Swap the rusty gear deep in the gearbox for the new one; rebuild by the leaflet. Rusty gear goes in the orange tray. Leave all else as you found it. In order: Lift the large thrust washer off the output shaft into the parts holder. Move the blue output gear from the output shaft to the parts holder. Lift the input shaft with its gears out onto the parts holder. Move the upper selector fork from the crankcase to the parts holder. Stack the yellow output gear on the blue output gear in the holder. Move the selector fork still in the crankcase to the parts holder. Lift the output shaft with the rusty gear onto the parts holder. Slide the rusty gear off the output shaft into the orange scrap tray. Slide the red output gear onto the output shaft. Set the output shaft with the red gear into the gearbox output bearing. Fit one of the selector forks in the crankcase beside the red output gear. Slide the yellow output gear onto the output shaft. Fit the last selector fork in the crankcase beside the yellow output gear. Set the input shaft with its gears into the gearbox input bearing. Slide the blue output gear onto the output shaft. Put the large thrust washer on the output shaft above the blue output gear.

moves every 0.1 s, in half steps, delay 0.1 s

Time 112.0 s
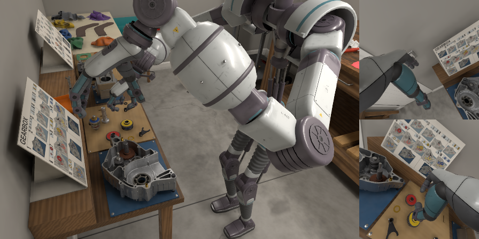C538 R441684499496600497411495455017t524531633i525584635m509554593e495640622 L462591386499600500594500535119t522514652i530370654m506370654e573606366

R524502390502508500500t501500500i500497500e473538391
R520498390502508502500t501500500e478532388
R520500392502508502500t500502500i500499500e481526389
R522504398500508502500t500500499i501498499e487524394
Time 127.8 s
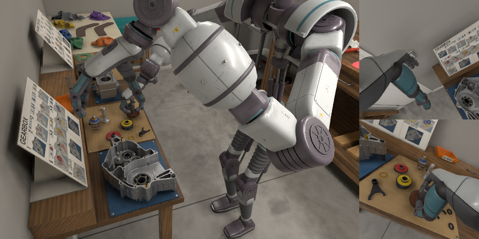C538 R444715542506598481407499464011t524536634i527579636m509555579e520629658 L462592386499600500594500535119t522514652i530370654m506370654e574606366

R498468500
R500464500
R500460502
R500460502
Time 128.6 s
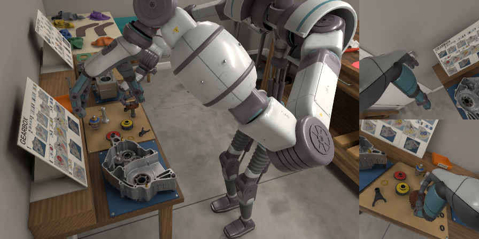C538 R444702541506598481407499464011t524536634i527579636m509555579e519624660 L462592386499600500594500535119t522514652i530370654m506370654e574606366

R500460500
R500450500t503517492m500501500
R496440499
R480434496
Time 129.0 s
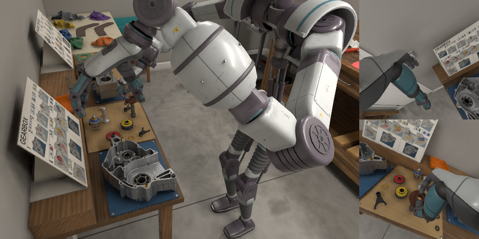C538 R443693542506598482407499464011t524536634i527579636m509556579e518620662 L462592386499600500594500535119t522514652i530370654m506370654e574606366

R459436493e476484488
R429456487e465500471
R407480483e457518456
R396494481e453528447
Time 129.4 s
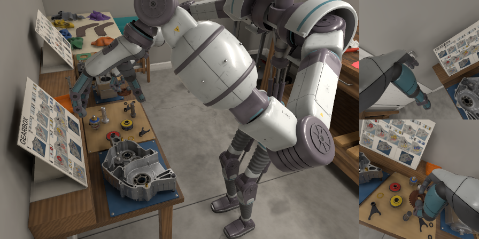C538 R430682539507598482407500464011t525536634i527579636m509556579e512619657 L462592386499600500594501535119t522514652i530370654m506370654e574606366

R391494482e451526442
R393494483e452522440
R394490481e453518437
R396494481e453516433
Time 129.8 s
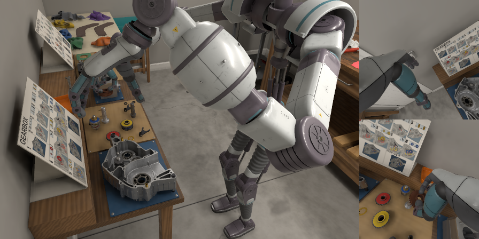C538 R407681536507598482407500464011t525536634i527579636m509556579e501623644 L462591386499600500594501535119t522514652i530370654m506370654e573606366

R396496481e452514430
R395496483e452510426
R395498483e451506422
R393494483e452500416
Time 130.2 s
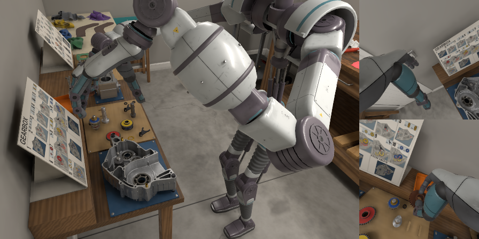C538 R385680532508598482407500464011t525536634i527579636m509556579e491626628 L462592386499600500594500535119t522514652i530370654m506370654e574606366

R395496483e451496410
R402500482e454494408
R409504484e459492409
R429524489502500502500e470498419
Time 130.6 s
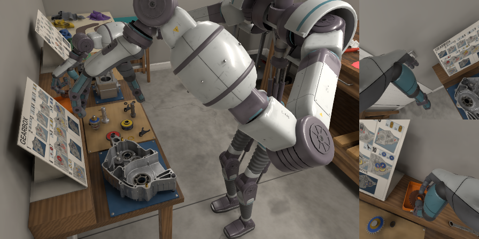C538 R366679529508598482407500464011t525536634i527579636m509556579e483625614 L462592386499600500594500535119t522514652i530370654m506370654e574606366

R448540493e482504434
R474548497e491512458
R490540500e500512480
R498522502
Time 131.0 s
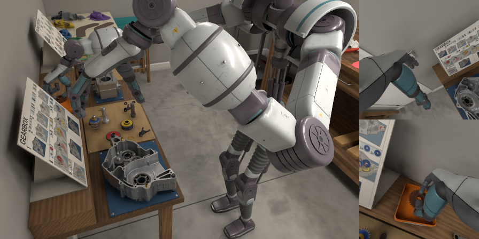C538 R357688527507598482407500463011t525536634i527579636m509556579e478626598 L462592386500600500594500535119t522514652i530370654m506370654e573606366

hold
hold
hold
hold
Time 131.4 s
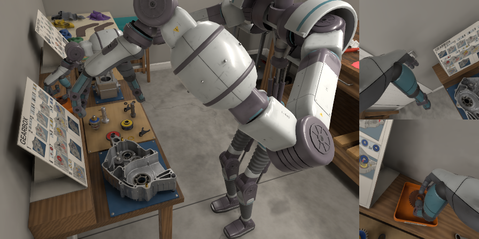C538 R357689527507598482407500463011t525536634i527579636m509556579e478626598 L462592386499600500594500535119t522514652i530370654m506370654e574606366

R500504502
R502508502
R502510500500502500500
R500510500
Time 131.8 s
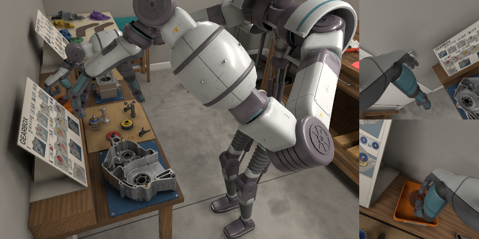C538 R357691527506598482407500464011t525536634i527579636m509556579e479627598 L462592386499600500594500535119t522514652i530370654m506370654e574606366

R500510500
R502510500
R502510500
R500510500
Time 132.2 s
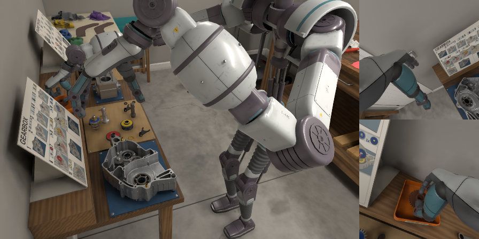C538 R357693527506598482407500464011t525536634i527579636m509556579e479627597 L462592386499600500594500535119t522514652i530370654m506370654e574606366

R500510500
R500508498t503517493i502483491
R500510500
R500510500
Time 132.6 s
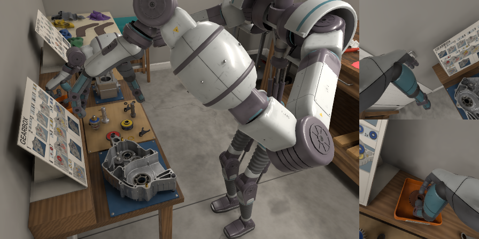C538 R357696527506598482407500464011t526536634i526579636m509556579e479629596 L462592386499600500594500535119t522514652i530370654m506370654e574606366

R500510500
R500508498
R500508500
R502510500
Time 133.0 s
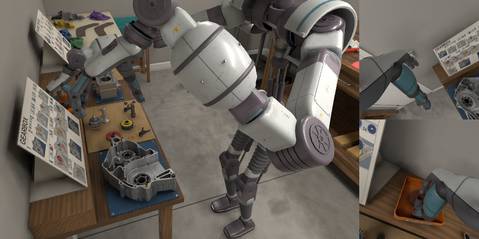C538 R357698527506598482407500464011t527536634i526579636m509556579e479629595 L462592386499600500594500535119t522514652i530370654m506370654e574606366

R502510500
R500498500
R500498502
hold
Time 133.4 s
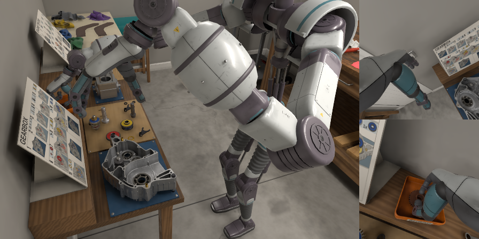C538 R357699527506598482407499464011t527536634i526579636m509556579e479630595 L462592386499600500594500535119t522514652i530370654m506370654e574606366

hold
Rt499516493
hold
R500500500t500514494i503486493
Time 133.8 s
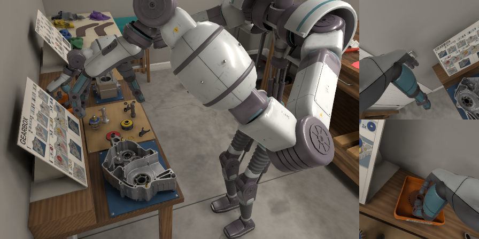C538 R357699527506598482407499464011t527536634i526579636m509556579e479630595 L462592386499600500594500535119t522514652i530370654m506370654e574606366

Rt500506498i501494497
Rt501500500i499500500
Rt501499500i500501500
Ri500501500
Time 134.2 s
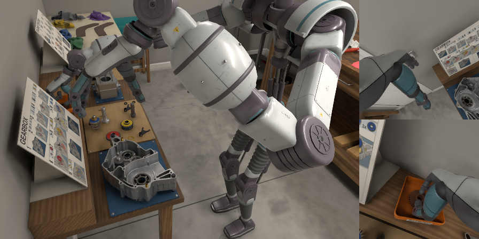C538 R357699527506598482407499464013t527535634i526580636m509556579e479630595 L462592386499600500594500535119t522514652i530370654m506370654e574606366

Rt500499500i500501500
Rt500497500i500502500
Rt500495500i499504500
hold
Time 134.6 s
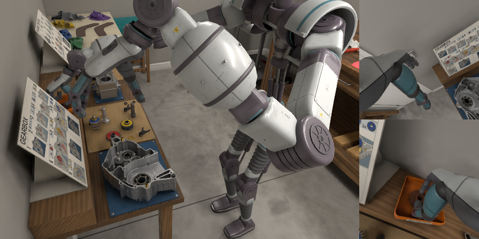C538 R357699527506598482407500464017t527532634i526583636m509556579e479630595 L462592386499600500594500535119t522514652i530370654m506370654e574606366

Rm500500501
R502498500t499499500
R502484500
R500468500
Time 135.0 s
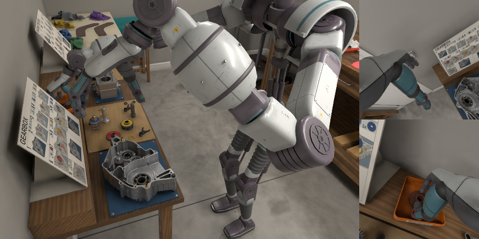C538 R357698527506598482407500464020t527530634i525585636m509556580e479629596 L462592386499600500594500535119t522514652i530370654m506370654e574606366

R498442500t499500500m500499502
R502426498t499502500m500499506
R520428491i500500499m500500507
R544448483t499502499m500500508
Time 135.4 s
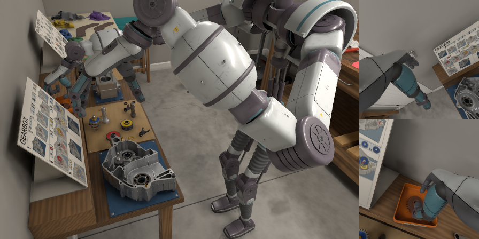C538 R358684527506598482407499465018t526531634i525585636m509555585e479625601 L462592386499600500594500535119t522514652i530370654m506370654e574606366

R572478470m500500507
R590500463t499500500m500499505e527514562
R601514457498498500500
R603518458
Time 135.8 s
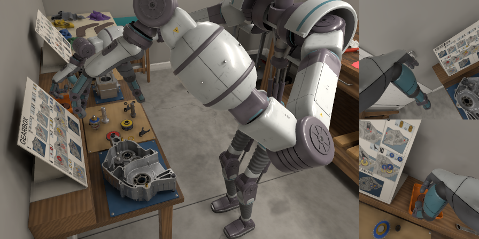C538 R376683519505598482407499464017t525532633i525585635m509554592e485628613 L462592386499600500594500535119t522514652i530370654m506370654e574606366

R604518456
R602516455
R601518457
R603518458e522518522
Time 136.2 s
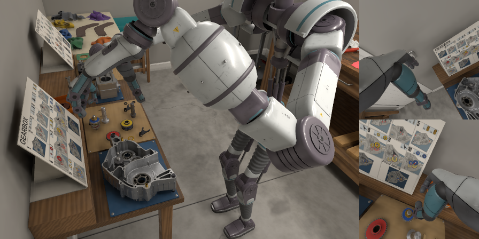C538 R395686511505598482407498464017t525532633i525585635m509554592e489632619 L462592386499600500594500535119t522514652i530370654m506370654e574606366

R603522458e521518518
R599524459500498500500e520522512
R584538464e520528504
R564546471e518530499
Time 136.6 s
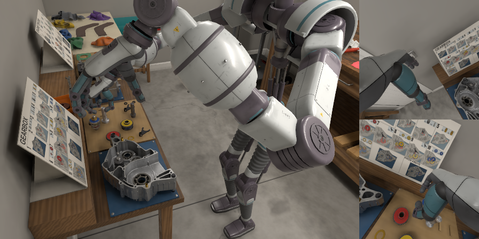C538 R418692502505598482407498463017t525532633i525585635m509554592e495638623 L462592386499600500594500535119t522514652i530370654m506370654e574606366

R542556481e515530495
R528568489e516530493
R513576494e516530491
R505572497e514528488
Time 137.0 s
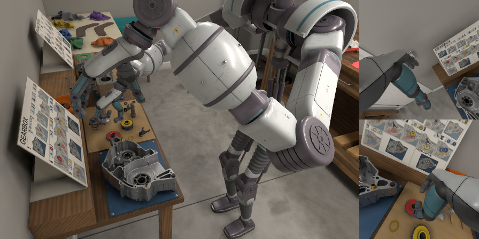C538 R425703499506598482407499463017t525532633i525585635m509554592e498643623 L462592386499600500594500535119t522514652i530370654m506370654e574606366

R502564500e512524490
R502550500e510518492
R498528502
hold
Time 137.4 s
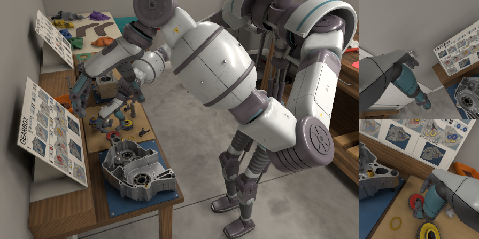C538 R424715499506598481407499463017t525532633i525585635m509554592e500648620 L462591386499600500594501535119t522514652i530370654m506370654e574606366

hold
hold
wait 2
R500502498
hold
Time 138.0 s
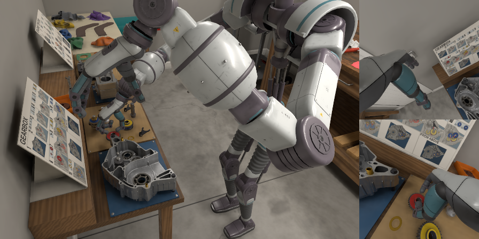C538 R425716499506598482407498463017t525532633i525585635m509554592e501649620 L462592386499600500594500535119t522514652i530370654m506370654e574606366

R502504498500502500500
R502508498
R502512498
R500512500
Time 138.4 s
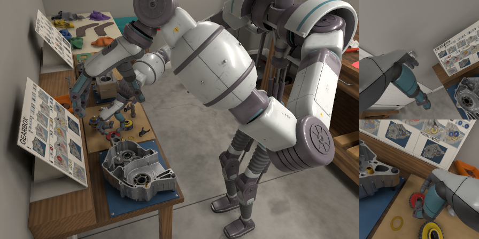C538 R425718499506598481407499464017t525532633i525585635m509554592e501650619 L462592386499600500594500535119t522514652i530370654m506370654e574606366

R500510500
R500510500
R500510500
R500510500
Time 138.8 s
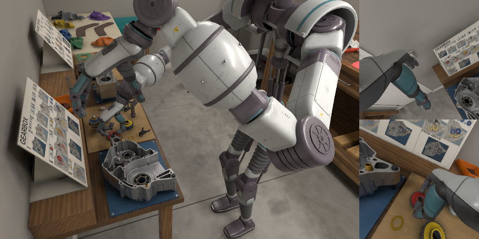C538 R425720499506598481407499464017t525532633i525585635m509554592e501650619 L462592386499600500594500535119t522514652i530370654m506370654e574606366

R500510500
R500510500
R500510500
hold
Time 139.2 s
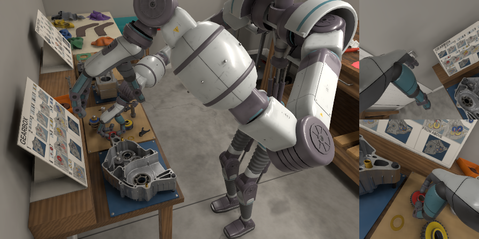C538 R425721498506598481407498464017t525532633i525585635m509554592e502651619 L462592386499600500594500535119t522514652i530370654m506370654e574606366

R500500500
hold
Rt499500500
Rt499500500
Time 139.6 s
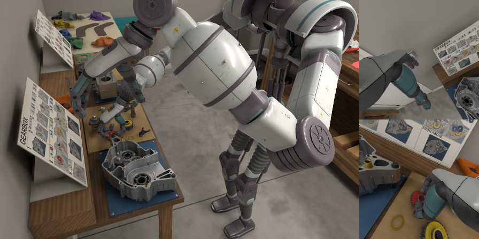C538 R425721498506598482407499464017t525532633i525585635m509554592e502651619 L462592386499600500594500535119t522514652i530370654m506370654e574606366

hold
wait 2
Rt500501500i500498500
Rt500505500i500495500
Rt500508500i501492500
